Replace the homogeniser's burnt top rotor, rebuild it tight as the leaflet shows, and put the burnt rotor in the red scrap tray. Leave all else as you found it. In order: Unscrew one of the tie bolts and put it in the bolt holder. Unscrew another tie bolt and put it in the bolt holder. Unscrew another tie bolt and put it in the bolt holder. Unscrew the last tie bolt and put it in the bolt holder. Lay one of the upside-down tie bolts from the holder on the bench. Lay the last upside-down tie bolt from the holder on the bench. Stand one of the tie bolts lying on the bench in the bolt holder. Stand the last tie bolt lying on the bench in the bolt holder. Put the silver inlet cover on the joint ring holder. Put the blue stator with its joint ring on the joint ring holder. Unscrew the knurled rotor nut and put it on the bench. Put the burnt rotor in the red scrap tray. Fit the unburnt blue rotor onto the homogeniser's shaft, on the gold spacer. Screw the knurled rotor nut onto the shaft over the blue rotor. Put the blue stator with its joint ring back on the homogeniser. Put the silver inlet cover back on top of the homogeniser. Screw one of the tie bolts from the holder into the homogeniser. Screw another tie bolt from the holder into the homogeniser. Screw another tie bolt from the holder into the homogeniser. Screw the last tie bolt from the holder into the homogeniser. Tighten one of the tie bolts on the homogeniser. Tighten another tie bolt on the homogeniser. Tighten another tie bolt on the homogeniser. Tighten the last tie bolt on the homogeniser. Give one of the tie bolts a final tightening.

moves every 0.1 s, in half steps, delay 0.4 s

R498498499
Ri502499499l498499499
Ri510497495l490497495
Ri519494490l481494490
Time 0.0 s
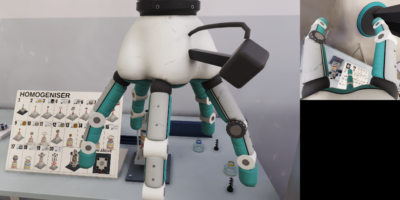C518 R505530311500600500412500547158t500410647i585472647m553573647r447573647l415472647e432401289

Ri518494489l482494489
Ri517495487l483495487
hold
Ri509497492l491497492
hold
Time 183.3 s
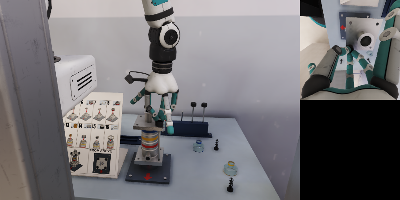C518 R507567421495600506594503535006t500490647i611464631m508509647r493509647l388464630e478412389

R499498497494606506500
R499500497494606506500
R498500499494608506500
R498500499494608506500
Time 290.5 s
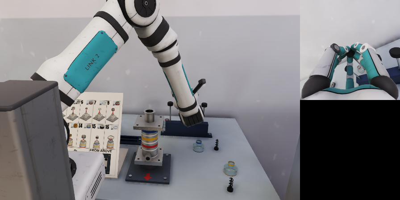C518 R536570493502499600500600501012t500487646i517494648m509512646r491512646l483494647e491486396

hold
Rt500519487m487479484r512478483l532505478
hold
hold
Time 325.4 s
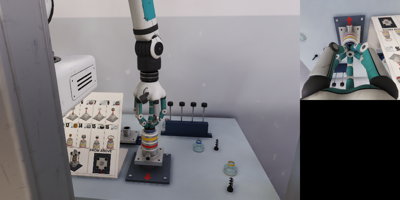C518 R500577431500600500439500579018t500484646i516494646m511514646r490515646l484495646e477419403

R498498499500394500500
R498498499500394500500
R499498497500396500500
R499498497502428501500
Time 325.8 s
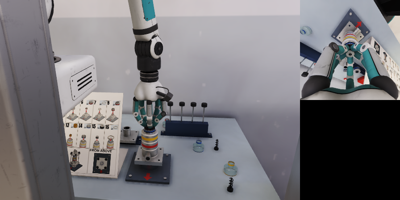C518 R500577431500600500401500514018t500484646i516494646m511514646r490515646l484495646e477419403

hold
R499498497500496500500i484508490r508486491l514506492
hold
R499498497500500500500
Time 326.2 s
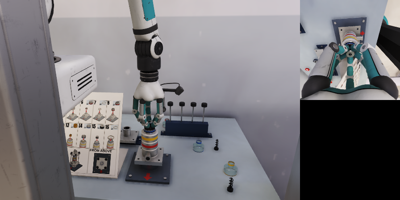C518 R500577431500600500414500448018t500484646i516494646m511514646r490515646l484495646e477419403

hold
hold
hold
hold
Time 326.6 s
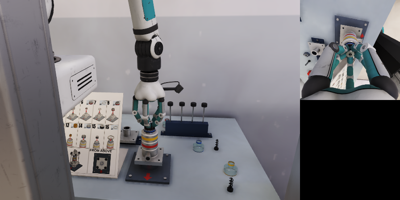C518 R500577431500600500422500438018t500484646i516495646m511514646r490515646l484495646e477419403

R497498496
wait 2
R497498496500502500500t500507496i490505494m494491494r505491495l509504495
R497498496500504500500t500501499i498501499m499498499r501498499l502501499
R497498496500508500500t500499500i501500500m500501500r500501500l499500500
R497498496500514500500m500501500r500501500
R499498497500524500500i501501500m500501500r499501500
R499498497500538500500t500500499l499500500
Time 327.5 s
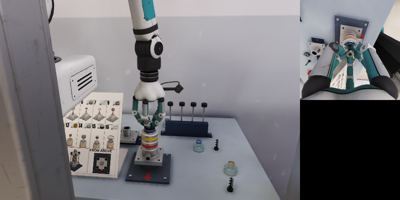C518 R500577431500600500421500438019t500484646i516494646m511514646r489515646l484495646e477419403

R499498497500564500500t500497499i503500499m502503499r497503499l496499499
R499498497500588500500t500496499i504499499m502503500r498503500l496498499
R499498497500602500500i503499500r499502500l497499500
R500498500500604500500t500498501i503499501
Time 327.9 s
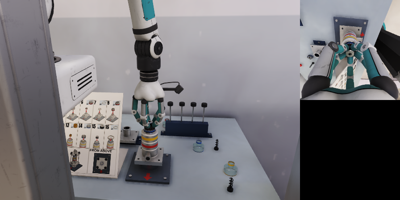C518 R499577431500600500415500447022t500482646i518493647m512515646r489516646l482494646e477419403

R500498500500604500500r499500501
R501498498500604500500t500499501i501500500
R499498497500604500500m500501500r499501500l499500500
R499498497500604500500
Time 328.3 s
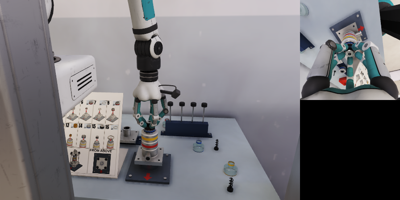C518 R499577431500600500401500513029t500478645i521493646m513518646r487519646l478493646e477419403

R499498497500604500500
R501498498500604500500
R501498498500604500500
R499500497500604500500
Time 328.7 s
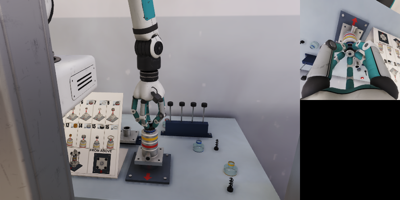C518 R499577431500600500438500578031t500477647i522493647m514519646r486519646l478493646e477419403

R499500497500604500500
R499498497500604500500
R499498497500604500500
R499498497500604500500
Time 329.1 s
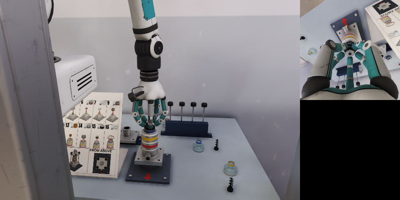C518 R499577431500600500509500600031t500477647i522493646m514519646r486520646l477493646e477419403

R498498499500604500500
R500498500500602500500
R501498498500602500500
R499500497500604500500
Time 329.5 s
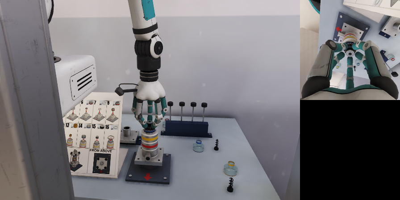C518 R499577431500600500576500565031t500477647i522493646m514519646r486520646l477493646e477419403

R499500497501604498500
R499498497501604498500
R499498497500604500500
R499498497500604500500
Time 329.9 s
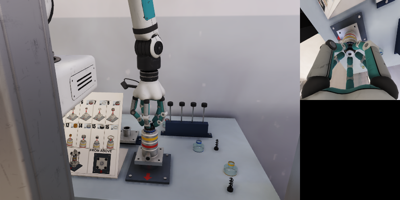C518 R499577431500600500600500494031t500477647i522493646m514519646r486520646l477493646e477419403

R501498498500604500500
R501498498500604500500
R499498497500604500500
R499500497500604500500
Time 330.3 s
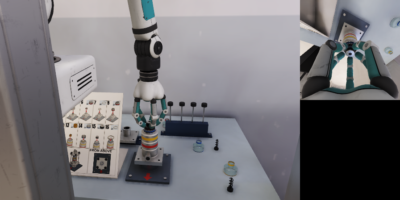C518 R499577431500600500574500433031t500477647i522493646m514519646r486520646l477493646e477419403

R499498497501604498500
R499498497501576498500
R499498497500536500500
hold
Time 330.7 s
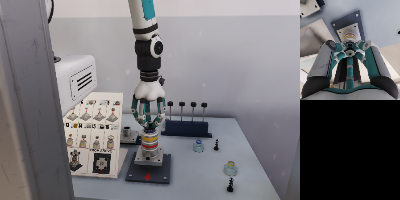C518 R499577431500600500507500400031t500477647i522493646m514519646r486520646l477493646e477419403

hold
hold
Rt500504500i497501500m498498500r502498500l503500500
R498498499500498500500t500505500i495501500m498497500r502497500l504501500
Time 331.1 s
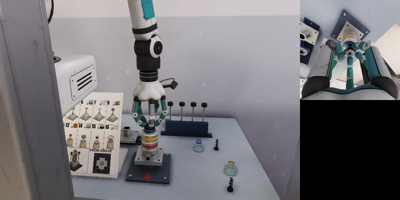C518 R499577431500600500454500411031t500477647i522493646m514519646r486520646l477493646e477419403

R498498499500494500500t500505500m498497500
R501498498500492500500t500504500i496502500m498496500r502497500l504501500
R499500497500486500500t500501500i499500500r502497501l504501501
R499500497500474500500m498497500r502497500l503501500
R499500497502444501500t500505497i493502496m497495497r503496497l505502497
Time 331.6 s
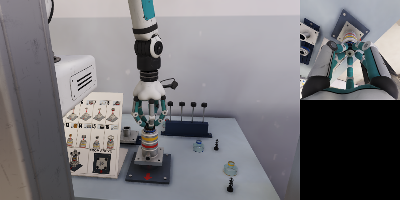C518 R499577431500600500455500411027t500480647i520493647m512518646r487518646l479493646e477419403

R499498497502412501500t500511494i486504492m493490493r506491493l510504493
R499498497500398500500i485505492m493489492r507491493l511505492
R499498497500394500500t500513494i483505491m491486491r509489492l514506491
R499496497500394500500t500516492i480506488m489482488r511485489l519507488
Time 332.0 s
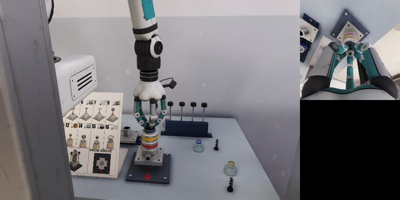C518 R499577431500600500470500404021t500481647i518494647m511515647r489515647l483494647e477419403

R499496497500394500500t500515491i480506487m490482487
R499498497500394500500t500515491i481506488m490482488l518507489
R499498497502394501500t500514492m491483489r510486490l516507490
R499496497500396500500
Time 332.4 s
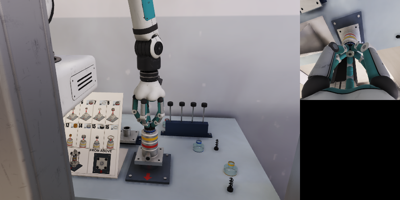C518 R499577431500600500543500410018t500484646i516495646m509515646r490514645l484494645e477419403

R499498497500396500500
R499498497500394500500
R501496498500394500500
R501498498500394500500
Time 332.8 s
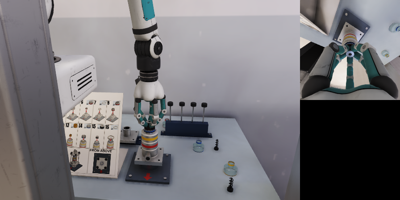C518 R499577431500600500594500466018t500484646i516495646m509515646r490514645l484494645e477419403

R501498498500394500500
R501498498500394500500
R501498498500394500500
R501498498500394500500i482506489m491482488l516508490
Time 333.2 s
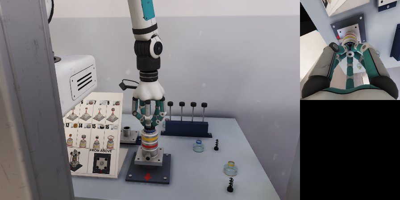C518 R499577431500600500591500542018t500484646i516495646m509515646r490514645l484494645e477419403

R501498498500394500500
R498498499500394500500
R498498499500394500500
R498498499500394500500
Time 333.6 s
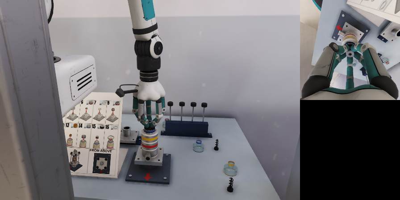C518 R499577431500600500535500594018t500484646i516495646m509515646r490514645l484494645e477419403

R498498499500394500500
R498498499500394500500m492482488r509487491
R498498499502396501500
R498498499502396501500
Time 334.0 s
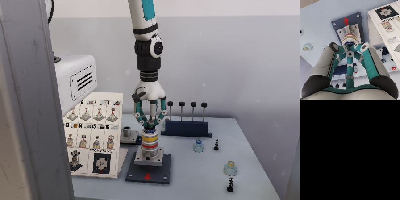C518 R499577431500600500468500595018t500484646i516495646m509514646r490514645l484495645e477419403

R498498499501394498500
R498498499501394498500
R496498498500394500500
R497498496500394500500
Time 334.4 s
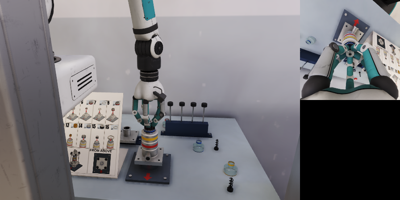C518 R500577431499600500407500536018t500484646i516495646m510514646r490514645l484495645e477419403

R497498496500422500500
R497498496500464500500i483507489m491482488l516507490
hold
hold
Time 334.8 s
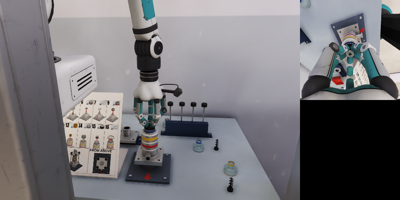C518 R500577431500600500408500460018t500484646i516495646m510514646r490514645l484495645e477419403

Rt500510494i487505493m494487492r506491494l511505493
R497498496500504500500t500503498i496502498m498496498r502497498l503502498
R497498496500510500500t500499500i501500500m500501500r500501500l499500500
R499498497499516502500
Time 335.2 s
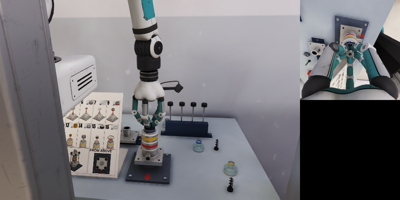C518 R500577431500600500422500438018t500484646i516495646m510514646r490514645l484495645e477419403

R499498497499524502500m500501500r499501500
R499498497500538500500t500500499i500500499m500501500l500500499
R499498497500564500500t500497500i503500500m502503500r498502500l497499500
R499498497500588500500t500496500i504499500r498503500l496498500
R499498497500602500500r498502500
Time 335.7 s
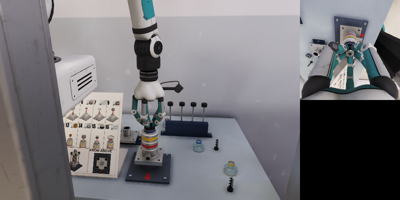C518 R499577431500600500417500444022t500482647i518494646m511516646r489516646l482494646e477419403

R498498499501604498500t500497500l499499500
R500498500501604498500m501501500r499500501l499500501
R501498498500604500500i501500500r500501501
R501498498500604500500
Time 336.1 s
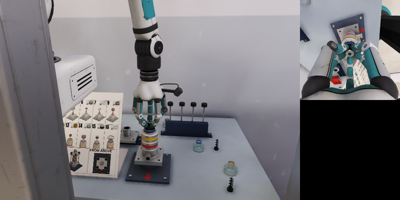C518 R499577431500600500401500484026t500479646i520493646m512518646r488518646l480494646e477419403

R499500497500604500500
R499500497500604500500r499500500
R499498497500604500500m501500500
R501498498502604501500
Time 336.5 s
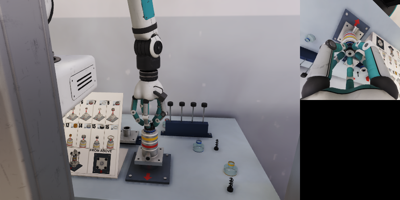C518 R499577431500600500418500557031t500476646i522493646m513519646r486519646l478493646e477419402

R499498497502604501500
R499498497500604500500
R498498499500604500500
R500498500500604500500
